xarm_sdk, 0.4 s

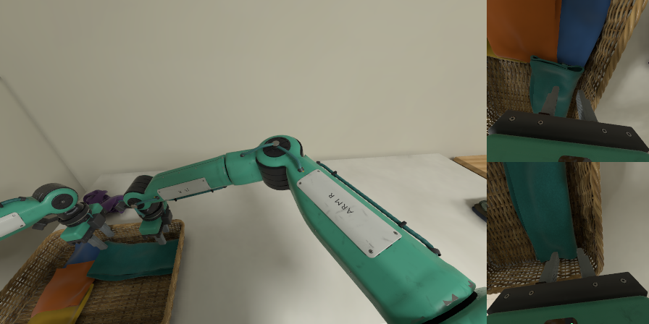R 499 234 91, 0 0 -100, 100 1 0, 34. L 500 422 89, -1 -18 -98, 100 0 -1, 34. Base. Head -5 36. Camera 142 -4 646, 80 -7 -59, -9 -100 0
right.set_servo_cartesian([499.3, 234.2, 91.3, 179.8, 0.2, 90.4])
right.set_gripper_position(266)
left.set_servo_cartesian([499.8, 421.6, 89.3, -179.6, 10.3, 89.9])
left.set_gripper_position(262)
base.move(0.0, 0.0, 0.0)
head.move(-5.0, 36.0)

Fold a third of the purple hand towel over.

right.set_servo_cartesian([499.9, 233.4, 117.7, 179.8, -0.7, 90.4])
right.set_gripper_position(304)
left.set_servo_cartesian([502.6, 424.5, 115.6, -180.1, 9.9, 88.3])
left.set_gripper_position(323)
base.move(0.1, 0.0, 0.0)
head.move(-4.9, 36.1)
